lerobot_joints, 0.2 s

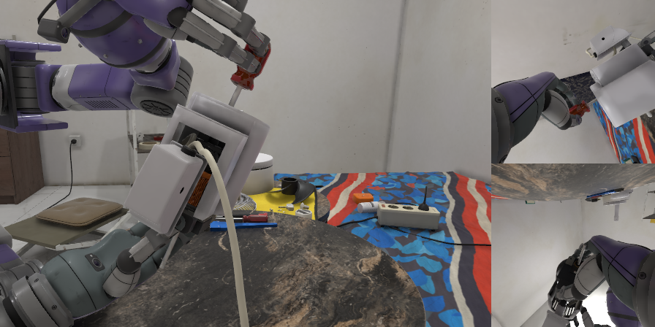R joints 83 2 -27 68 -51 52 -49, 702 108 240, 55 46 69, -41 88 -26, 75, tips 23 4 124, 21 95 126, 4 94 125, -13 93 121. L joints 136 22 -60 92 -160 103 168, 734 162 401, 39 79 -47, -88 47 5, 19, tips 15 -29 124, 23 -63 125, 6 -63 124, -10 -43 55. Torso joints 52. Camera 960 -124 375, -60 77 -23, 79 62 2
{"right_j1.pos": 83.4, "right_j2.pos": 1.7, "right_j3.pos": -27.3, "right_j4.pos": 68.1, "right_j5.pos": -50.8, "right_j6.pos": 52.1, "right_j7.pos": -48.7, "right_grip.pos": 79, "right_thumb_x.pos": 22.7, "right_thumb_y.pos": 4.4, "right_thumb_z.pos": 124.3, "right_index_x.pos": 21.4, "right_index_y.pos": 95.3, "right_index_z.pos": 125.6, "right_middle_x.pos": 4.2, "right_middle_y.pos": 94.4, "right_middle_z.pos": 125.0, "right_ring_x.pos": -12.6, "right_ring_y.pos": 93.3, "right_ring_z.pos": 121.5, "left_j1.pos": 136.3, "left_j2.pos": 22.0, "left_j3.pos": -59.7, "left_j4.pos": 91.9, "left_j5.pos": -160.0, "left_j6.pos": 103.4, "left_j7.pos": 168.3, "left_grip.pos": 20, "left_thumb_x.pos": 14.8, "left_thumb_y.pos": -29.3, "left_thumb_z.pos": 124.3, "left_index_x.pos": 23.2, "left_index_y.pos": -63.3, "left_index_z.pos": 125.3, "left_middle_x.pos": 5.9, "left_middle_y.pos": -63.4, "left_middle_z.pos": 124.5, "left_ring_x.pos": -10.1, "left_ring_y.pos": -43.1, "left_ring_z.pos": 55.3, "t1.pos": 51.6}

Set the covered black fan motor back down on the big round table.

{"right_j1.pos": 83.5, "right_j2.pos": 1.7, "right_j3.pos": -27.3, "right_j4.pos": 68.2, "right_j5.pos": -50.7, "right_j6.pos": 51.9, "right_j7.pos": -48.6, "right_grip.pos": 63, "right_thumb_x.pos": 19.2, "right_thumb_y.pos": 63.6, "right_thumb_z.pos": 106.3, "right_index_x.pos": 20.8, "right_index_y.pos": 56.2, "right_index_z.pos": 122.6, "right_middle_x.pos": 4.4, "right_middle_y.pos": 74.4, "right_middle_z.pos": 123.0, "right_ring_x.pos": -12.2, "right_ring_y.pos": 83.9, "right_ring_z.pos": 121.7, "left_j1.pos": 136.4, "left_j2.pos": 22.0, "left_j3.pos": -59.7, "left_j4.pos": 92.0, "left_j5.pos": -160.0, "left_j6.pos": 103.5, "left_j7.pos": 168.4, "left_grip.pos": 4, "left_thumb_x.pos": 16.7, "left_thumb_y.pos": -45.3, "left_thumb_z.pos": 120.0, "left_index_x.pos": 22.1, "left_index_y.pos": -54.2, "left_index_z.pos": 122.5, "left_middle_x.pos": 6.3, "left_middle_y.pos": -58.2, "left_middle_z.pos": 122.2, "left_ring_x.pos": -10.1, "left_ring_y.pos": -43.1, "left_ring_z.pos": 55.2, "t1.pos": 51.7}
